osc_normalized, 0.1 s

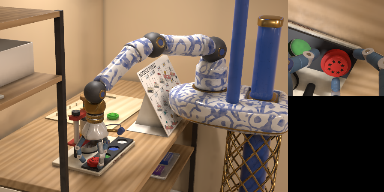R 343 566 40, 1 -1 -100, 24 97 -1, 68, tips 0 -42 147, 36 21 146, -37 21 146. Base. Camera -263 1782 725, 32 -90 -31, -94 -34 3

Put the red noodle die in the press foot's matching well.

[0.000, 0.001, 0.028, 0.000, 0.000, 0.000, 0.01, 0.000, 0.000, 0.000, 0.000, 0.000, 0.000, 0.000, 0.000, 0.000, 0.000, 0.000, 0.000]
